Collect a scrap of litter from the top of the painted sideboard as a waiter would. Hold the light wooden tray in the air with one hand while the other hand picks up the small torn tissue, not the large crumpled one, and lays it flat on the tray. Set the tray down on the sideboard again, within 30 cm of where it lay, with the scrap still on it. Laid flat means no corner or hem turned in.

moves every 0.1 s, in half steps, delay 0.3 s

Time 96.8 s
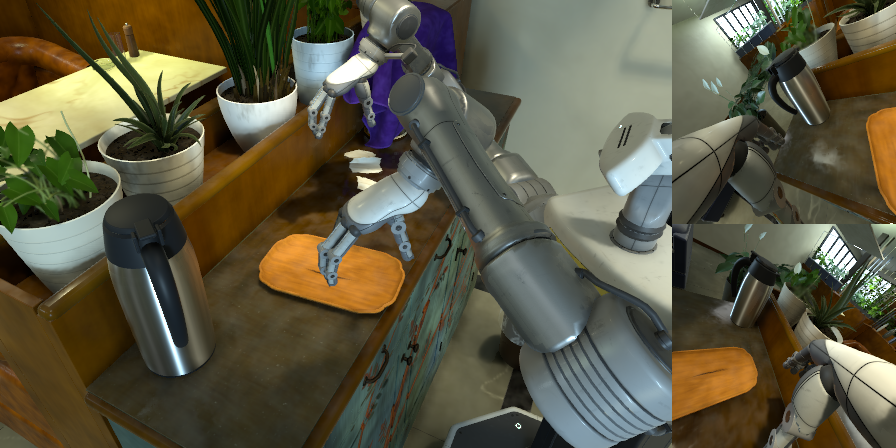C538 R502619491500600500405500470104t509490633i525612635m507613635r489613631e562626550 L510621390500600500595500530104t509510633i525388635m506387635r489387631e557586315

R504498498 L504498498
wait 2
Re500500502 L502500498e496498500
Le494496500
hold
R502500498e500500504 Le494492500
Re500498504 Le492488500
Re500498506 Le492486498
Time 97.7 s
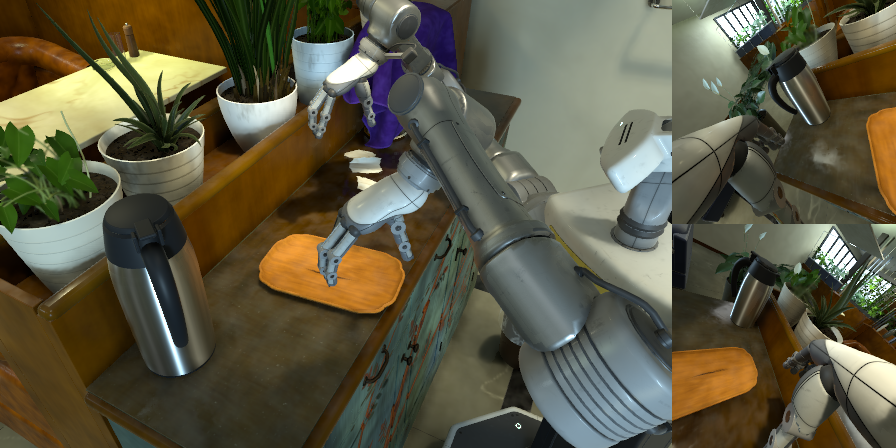C538 R502619491500600500405500470104t509490633i525612635m507613635r489613631e562626550 L510621390500600500595500531104t509510633i525388635m506387635r489387631e556585314

Re500500504 Le492490498
Re500498504 Le490488497
Re500496506 Le490484497
Re502496506 Le490482497
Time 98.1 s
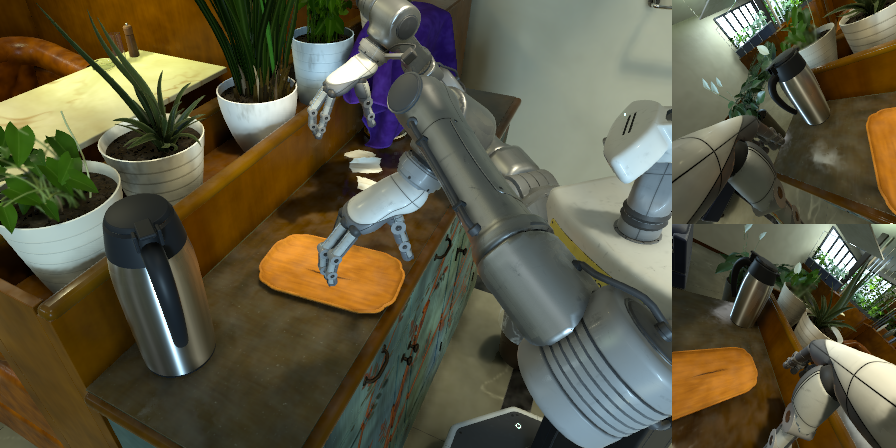C538 R502619491500600500405500470104t509490633i525612635m507613635r489613631e562625551 L510621390500600500595500530104t509510633i525388635m506387635r489387631e555582314

Re502496506 L504500500e488482497
Re502496506 Le488482497
R504498498e502496504 Le488480497
Re504496504 Le488480497
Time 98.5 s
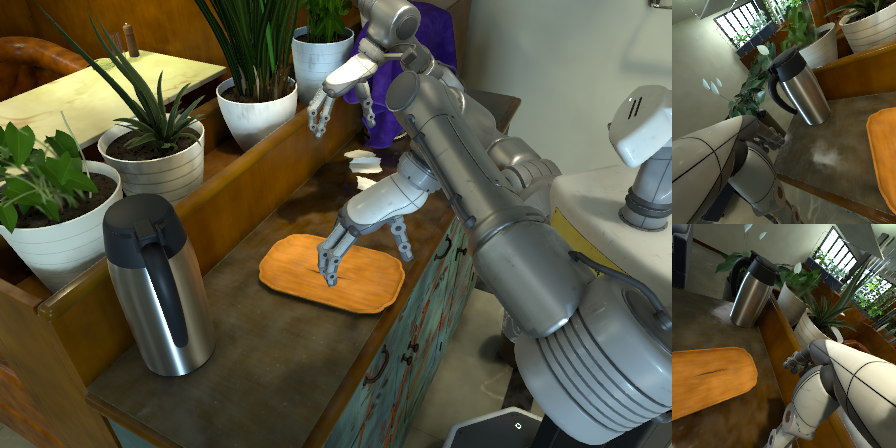C538 R502619491500600500405500470104t509490633i525612635m507613635r489613631e562624552 L510621390500600500595500530104t509510633i525388635m506387635r489387631e554579313

Re506494504 Le488478497
Re506494504 Le488478497
Re506494502 Le488480499
Re506494502 Le488482499
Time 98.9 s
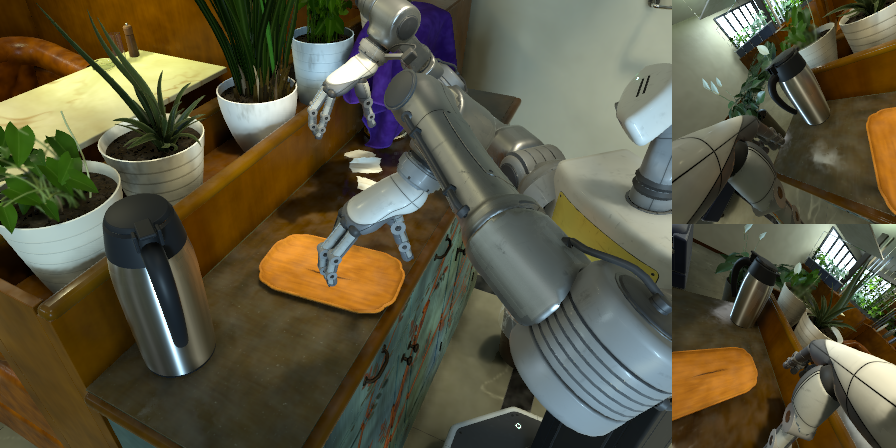C538 R502619491500600500405500470104t509490633i525612635m507613635r489613631e563623553 L510622390500600500595500530104t509510633i525388635m506387635r489387631e552574312

Re506494502 Le488482499
Re508494502 Le488480499
Re508494502 Le488480499
Re510494501 Le488480501
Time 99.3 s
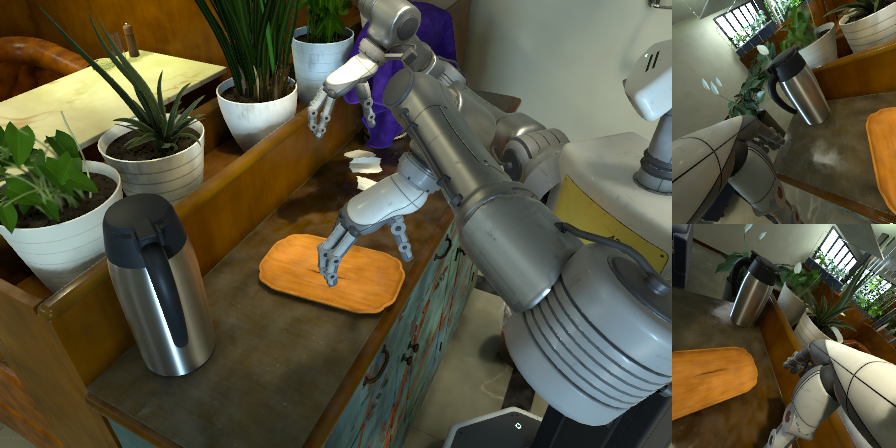C538 R502619491500600500405500470104t509490633i525612635m507613635r489613631e564622554 L510622390500600500595500530104t509510633i525388635m506387635r489387631e550569312

Re510492501 Le488480501
Re512492501 Le488482501
Re512492501 Le488482501
Re512492499 Le488482501
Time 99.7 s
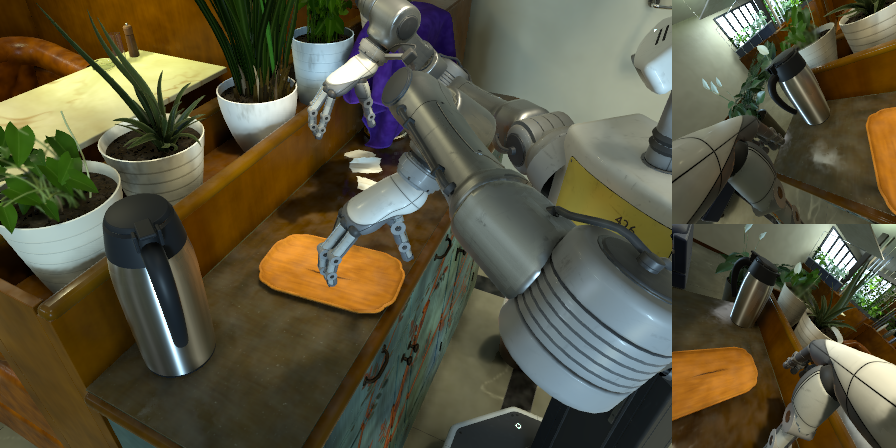C538 R502619491500600500405500470104t509490633i525612635m507613635r489613631e566620554 L510622390500600500595500530104t509510633i525388635m506387635r489387631e547565312

Re514492499 Le488482501
Re514490499 L504498498e488482501
Re514490499 Le488480503
Re516490497 Le488480503
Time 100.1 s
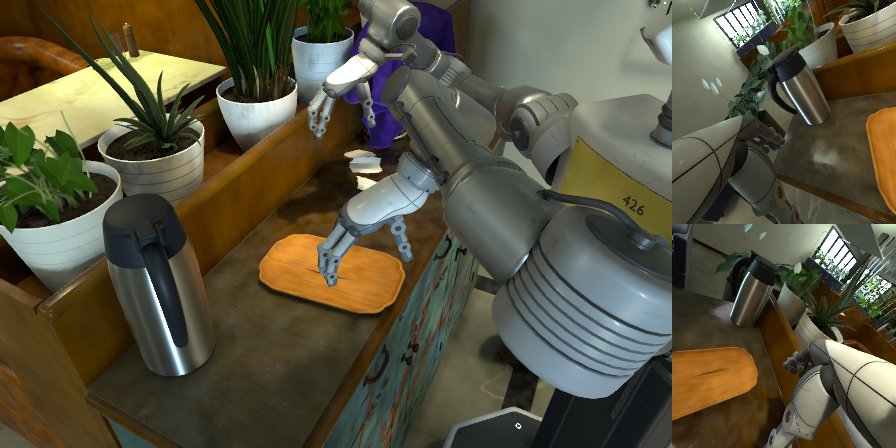C538 R502619491500600500405500470104t509490633i525612635m507613635r489613631e569619554 L510622390500600500595500530104t509510633i525388635m506387635r489387631e545561312

Re516488497 Le488480503
Re518488497 Le488482503
Re518486497 Le488482503
Re518486495 Le490482503
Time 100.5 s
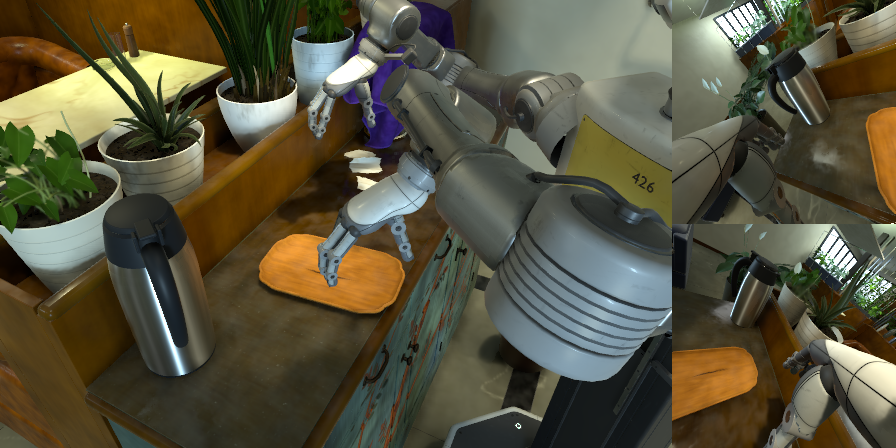C538 R502619491500600500405500470104t509490633i525612635m507613635r489613631e572616553 L510621390500600500595500531104t509510633i525388635m506387635r489387631e543556312

Re518486495 Le490484503
Re516488495 Le492486504
Re512490495 Le492488504
Re510490497 Le494490504
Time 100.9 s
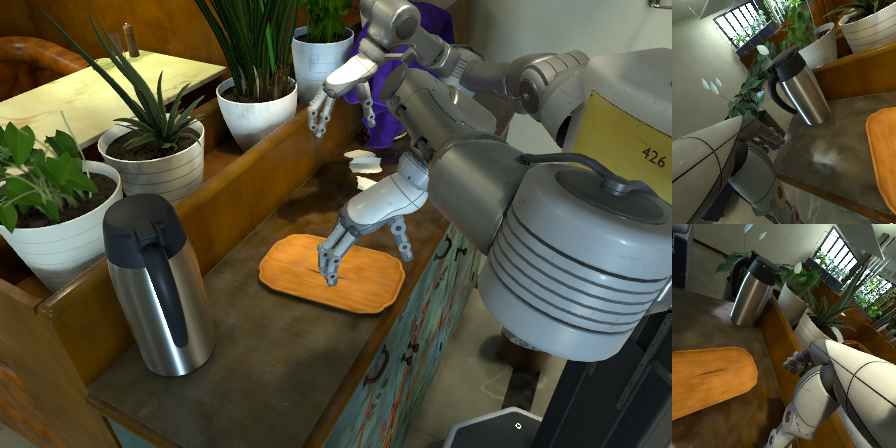C538 R502619491500600500405500470104t509490633i525612635m507613635r489613631e576613552 L510622390500600500595500530104t509510633i525388635m506387635r489387631e541552313

R504496498e510490497 Le494490504
Re510492497 L504496498e496492504
Re508492496 Le496492502
Re506492496 Le496494502
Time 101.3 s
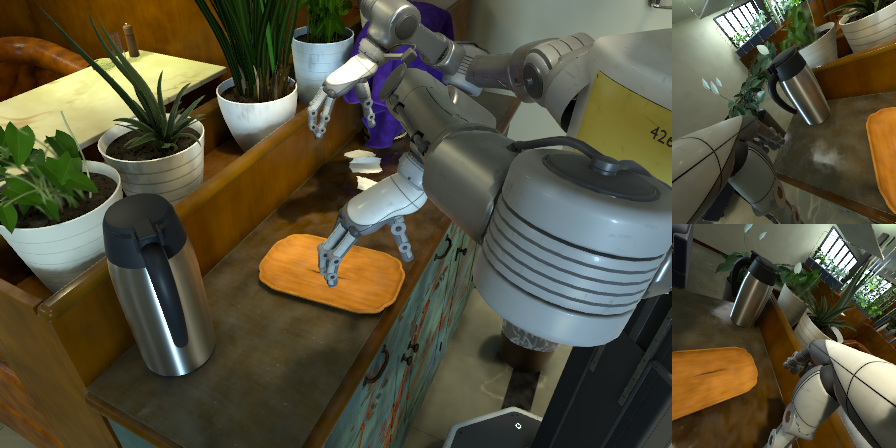C538 R502619491500600500405500470104t509490633i525612635m507613635r489613631e579611551 L510622390500600500595500530104t509510633i525388635m506387635r489387631e540550314

hold
Re502496498 Le498496502
hold
Re500496498 Le498498502
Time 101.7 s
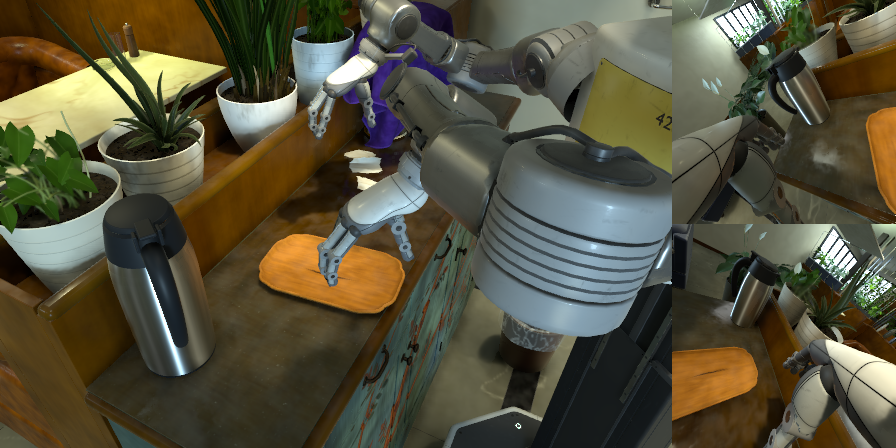C538 R502619491500600500405500470104t509490633i525612635m507613635r489613631e581610551 L510621390500600500595500530104t509510633i525388635m506387635r489387631e539548314

R504496498
hold
hold
hold
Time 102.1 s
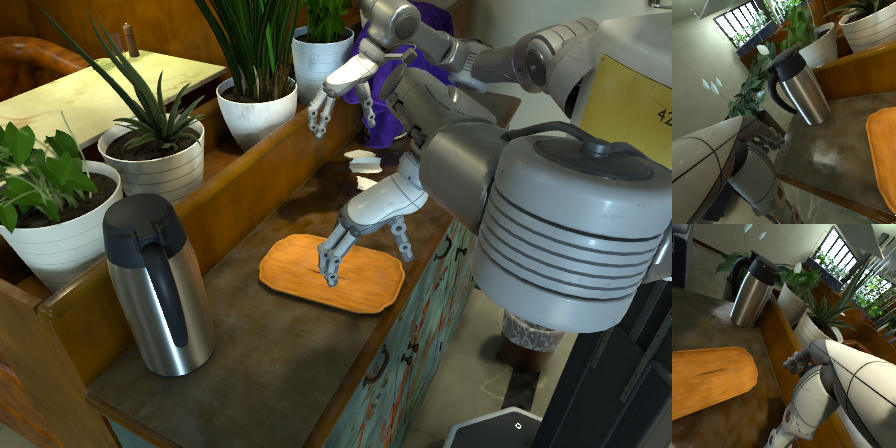C538 R502619491500600500405500470104t509490633i525612635m507613635r489613631e581609551 L510621390500600500595500530104t509510633i525388635m506387635r489387631e539548314

Rm500499500
Ri497500500m499484499r500491501
Ri494500500m498457486r499460495
Ri493500499m499442461r500434467
Ri495500499m501455450r500445446
Rm502479462r502474452
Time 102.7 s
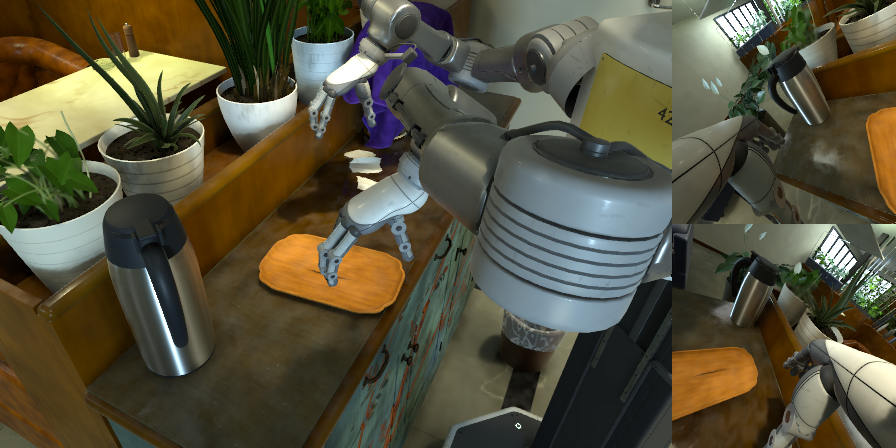C538 R502619491500600500405500470096t509490633i522612635m505592633r488598632e581609551 L510621390500600500595500530104t509510633i525388635m506387635r489387631e539548314

Rm501495483r501497474
Ri499500500m501499495r501500491
Rm500500498r500500495
hold
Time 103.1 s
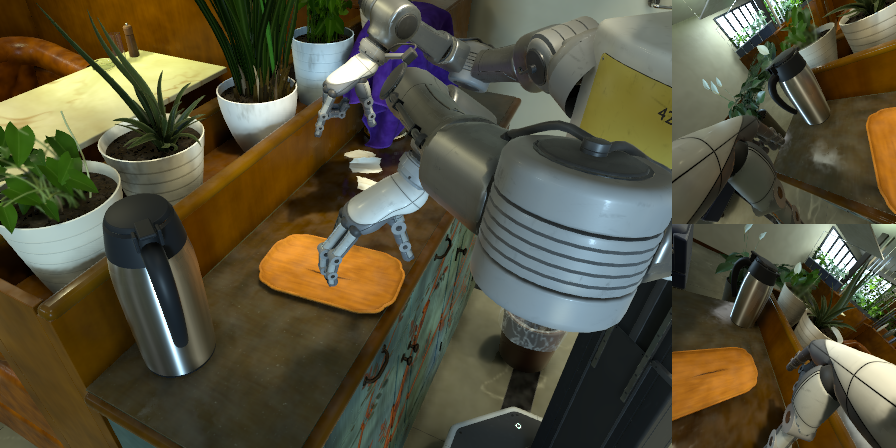C538 R502619491500600500405500470073t509490633i517612634m507547582r489543576e581609551 L510621390500600500595500530104t509510633i525388635m506387635r489387631e539548314

hold
hold
hold
hold
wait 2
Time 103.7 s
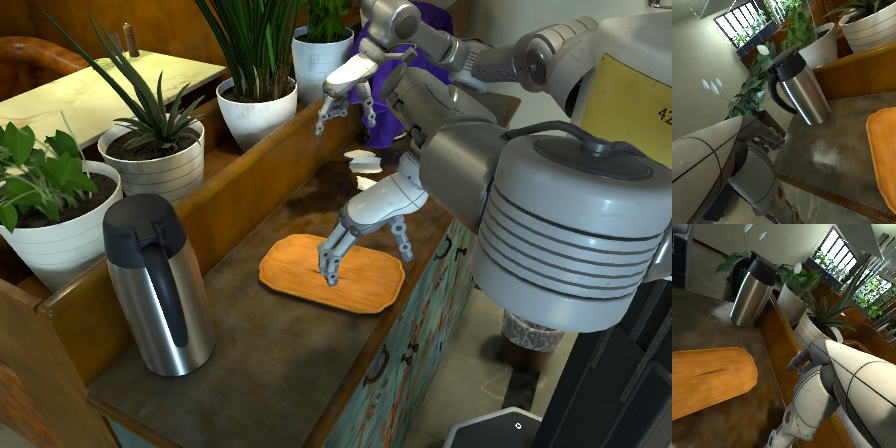C538 R502619491500600500405500470073t509490633i516612634m507547580r489543571e581609551 L510621390500600500595500530104t509510633i525388635m506387635r489387631e539548314

hold
hold
hold
hold
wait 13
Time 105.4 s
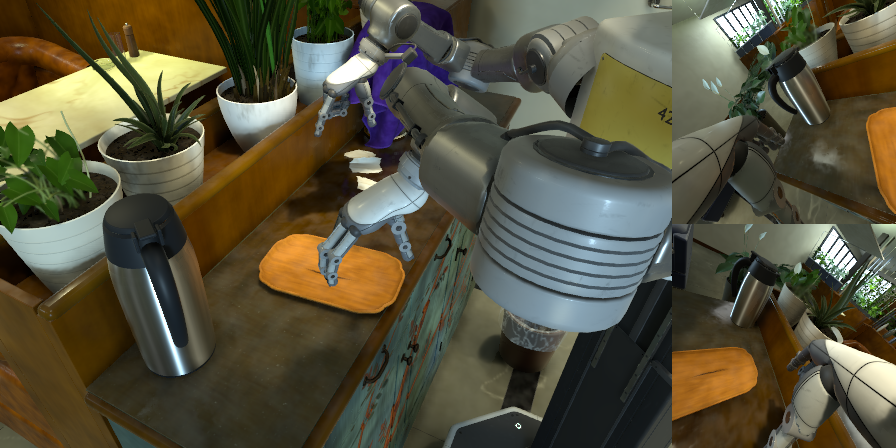C538 R502619491500600500405500470073t509490633i516612634m507547580r489543571e581609551 L510621390500600500595500530104t509510633i525388635m506387635r489387631e539548314

hold
hold
hold
hold
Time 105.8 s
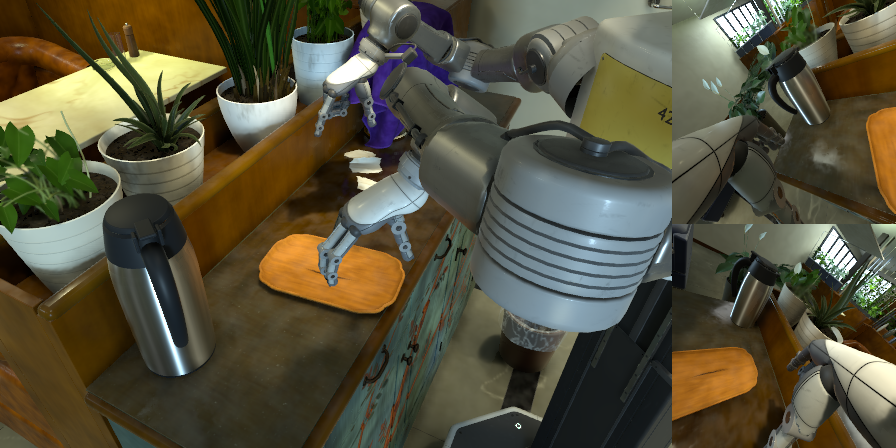C538 R502619491500600500405500470073t509490633i516612634m507547580r489543571e581609551 L510621390500600500595500530104t509510633i525388635m506387635r489387631e539548314

hold
hold
hold
hold
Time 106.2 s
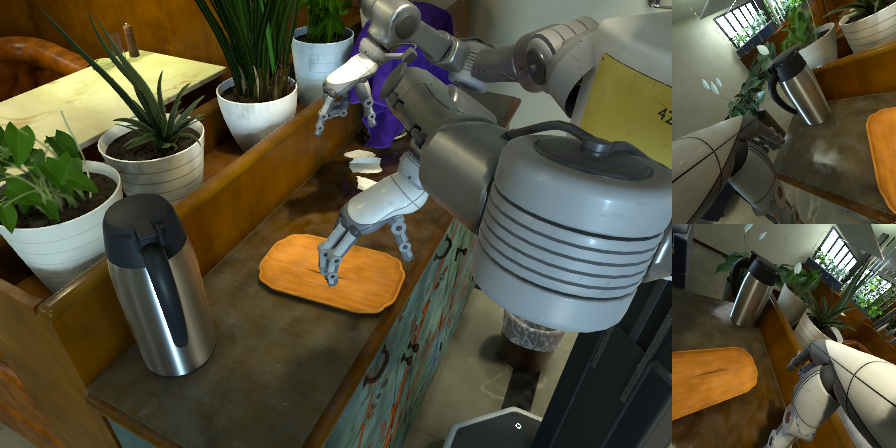C538 R502619491500600500405500470073t509490633i516612634m507547580r489543571e581609551 L510621390500600500595500530104t509510633i525388635m506387635r489387631e539548314

hold
hold
hold
hold
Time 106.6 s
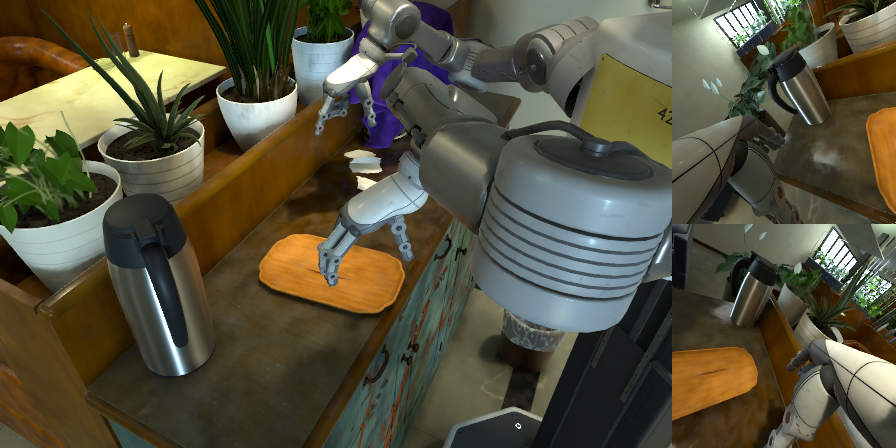C538 R502619491500600500405500470073t509490633i516612634m507547580r489543571e581609551 L510621390500600500595500530104t509510633i525388635m506387635r489387631e539548314

hold
hold
hold
hold
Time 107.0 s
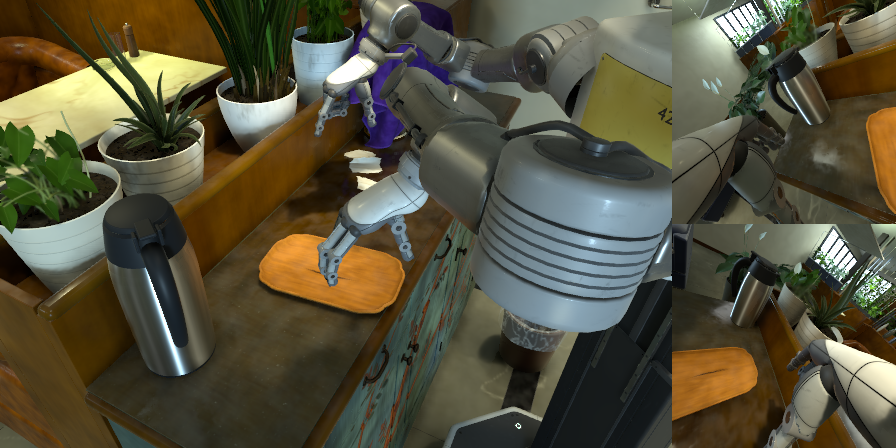C538 R502619491500600500405500470073t509490633i516612634m507547580r489543571e581609551 L510621390500600500595500530104t509510633i525388635m506387635r489387631e539548314

hold
hold
hold
hold
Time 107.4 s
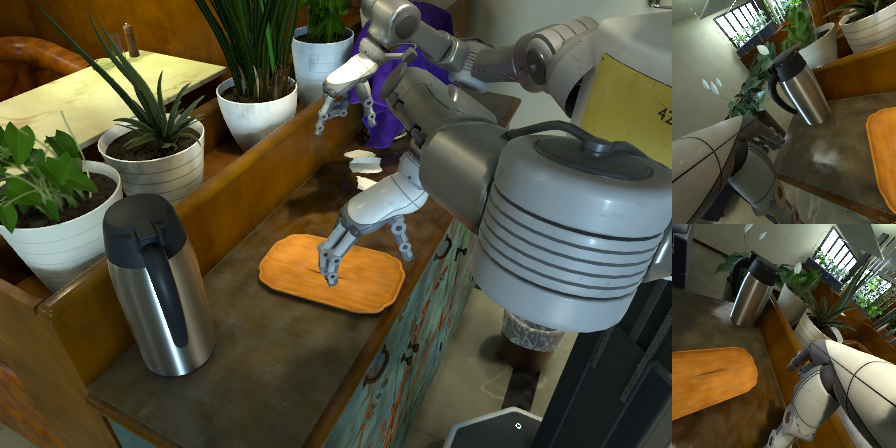C538 R502619491500600500405500470073t509490633i516612634m507547580r489543571e581609551 L510621390500600500595500530104t509510633i525388635m506387635r489387631e539548314

hold
hold
hold
hold
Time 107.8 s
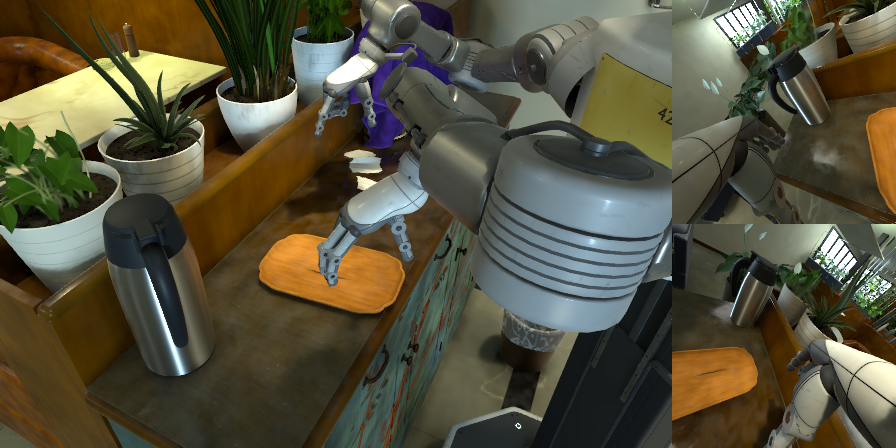C538 R502619491500600500405500470073t509490633i516612634m507547580r489543571e581609551 L510621390500600500595500530104t509510633i525388635m506387635r489387631e539548314

hold
hold
hold
hold
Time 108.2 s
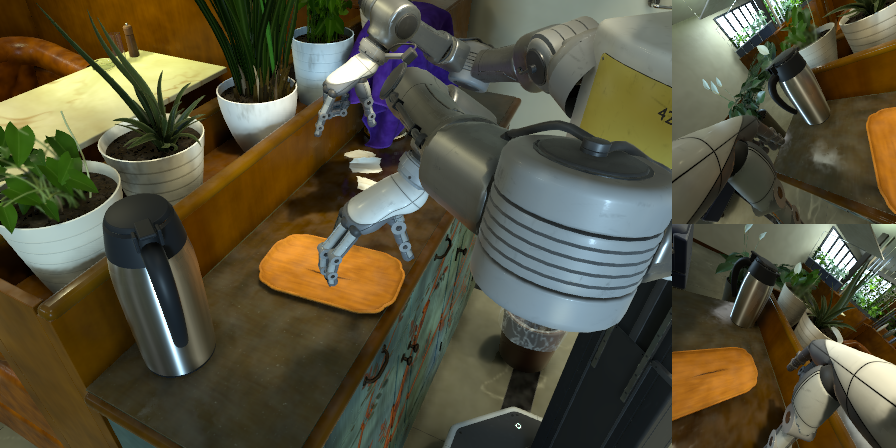C538 R502619491500600500405500470073t509490633i516612634m507547580r489543571e581609551 L510621390500600500595500530104t509510633i525388635m506387635r489387631e539548314

hold
hold
hold
hold
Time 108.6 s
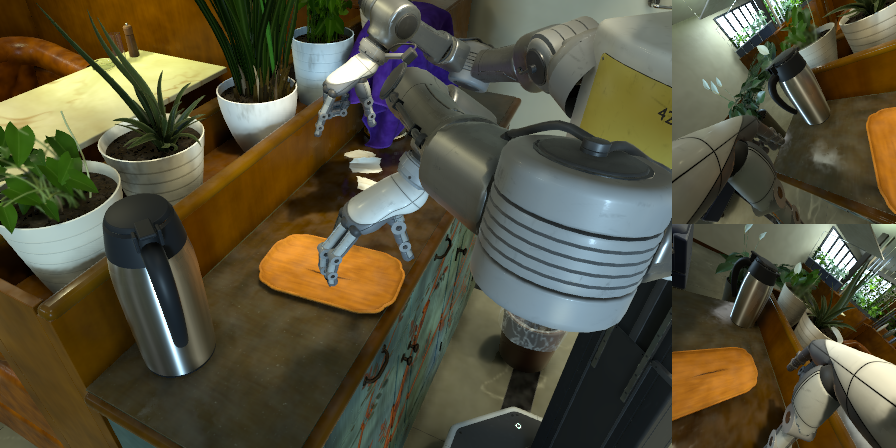C538 R502619491500600500405500470073t509490633i516612634m507547580r489543571e581609551 L510621390500600500595500530104t509510633i525388635m506387635r489387631e539548314

hold
hold
hold
hold
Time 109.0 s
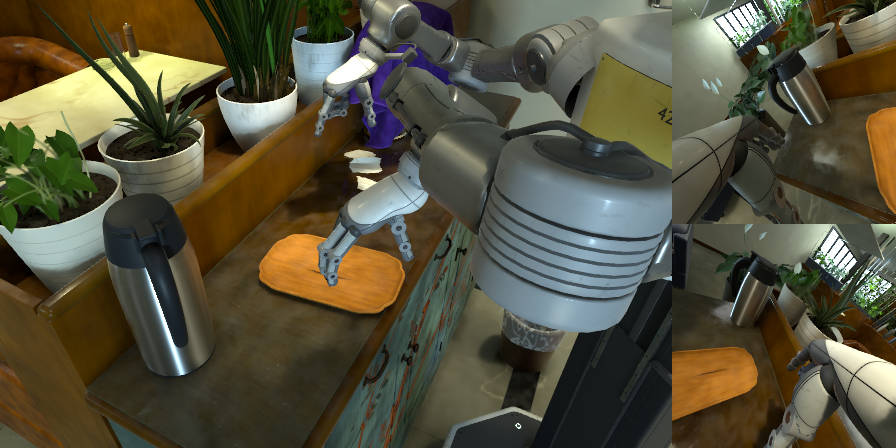C538 R502619491500600500405500470073t509490633i516612634m507547580r489543571e581609551 L510621390500600500595500530104t509510633i525388635m506387635r489387631e539548314

hold
hold
hold
hold
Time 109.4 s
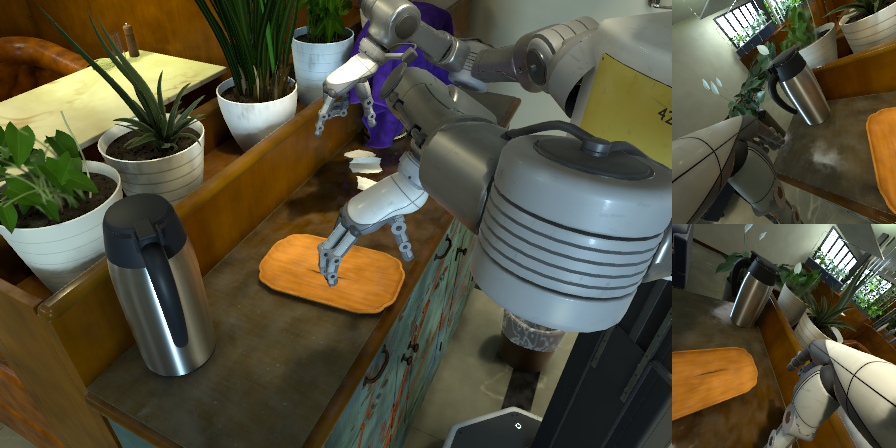C538 R502619491500600500405500470073t509490633i516612634m507547580r489543571e581609551 L510621390500600500595500530104t509510633i525388635m506387635r489387631e539548314

hold
hold
hold
hold
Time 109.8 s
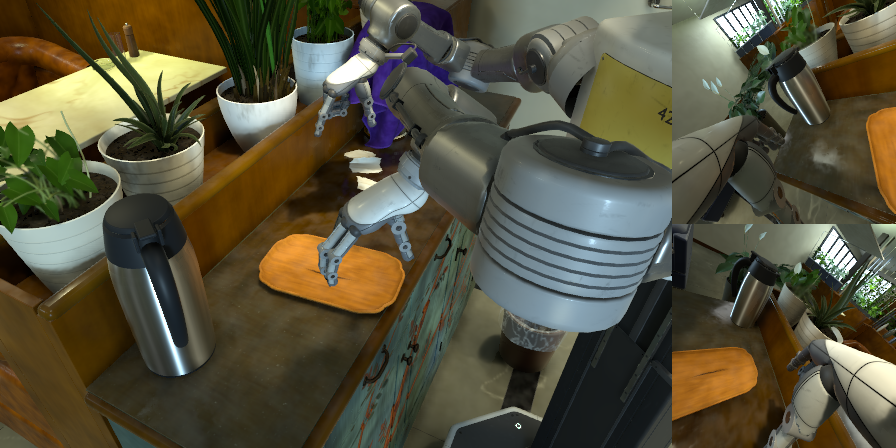C538 R502619491500600500405500470073t509490633i516612634m507547580r489543571e581609551 L510621390500600500595500530104t509510633i525388635m506387635r489387631e539548314

hold
hold
hold
hold
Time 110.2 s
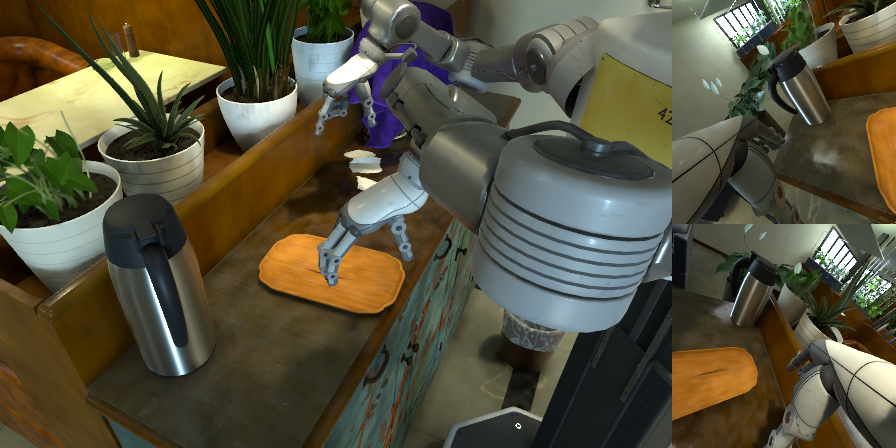C538 R502619491500600500405500470073t509490633i516612634m507547580r489543571e581609551 L510621390500600500595500530104t509510633i525388635m506387635r489387631e539548314

hold
hold
hold
hold
